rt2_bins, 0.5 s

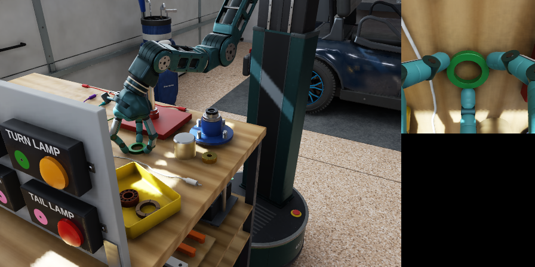R 622 18 855, 0 0 -100, -96 27 0, 48, tips 0 -32 152, 28 16 152, -28 16 152. Base. Camera 1040 665 1308, -63 -61 -49, -70 72 0

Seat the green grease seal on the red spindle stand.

0 128 128 139 128 128 128 201 128 129 128 125 126 127 131 126 127 128 128 128
